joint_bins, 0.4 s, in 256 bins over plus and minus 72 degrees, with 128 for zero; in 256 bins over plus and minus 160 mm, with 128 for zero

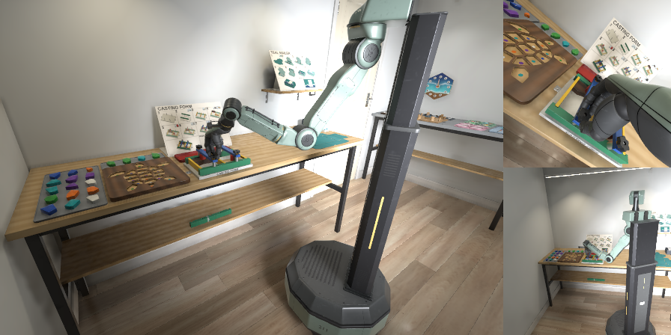R joints -42 28 92 -35 -99 54, 606 324 103, 3 -1 -100, 91 -41 3, 22, tips 16 35 148, 31 78 150, 8 75 149, -13 52 68. Torso joints 674. Base. Camera -41 1166 488, 43 -81 -39, -88 -48 1

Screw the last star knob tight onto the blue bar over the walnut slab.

128 128 128 128 128 128 48 116 103 137 130 142 133 128 137 132 128 128 128 128 128 128 128
